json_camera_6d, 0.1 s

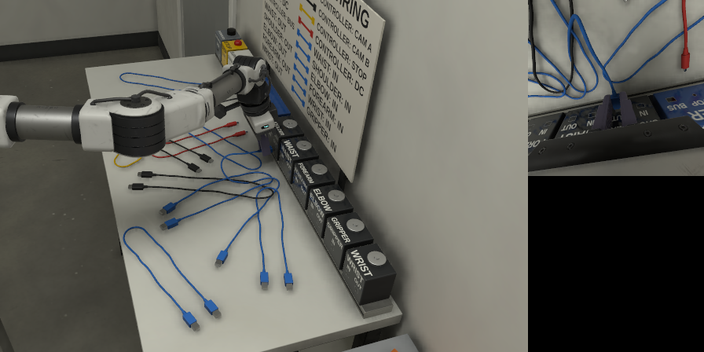R 1 -69 1408, 15 71 68, -32 -62 72, 15. Base. Camera 1696, 6 -77 -64
{"arm": {"position": [0.001, -0.069, 1.408], "rotation": [-0.935, 0.329, -0.132, -0.319, -0.618, 0.718], "gripper": 0.015}, "base": [0.000, 0.000, 0.000]}

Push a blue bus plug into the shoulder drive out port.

{"arm": {"position": [0.005, -0.070, 1.409], "rotation": [-0.935, 0.332, -0.127, -0.318, -0.619, 0.718], "gripper": 0.000}, "base": [0.000, 0.000, 0.000]}
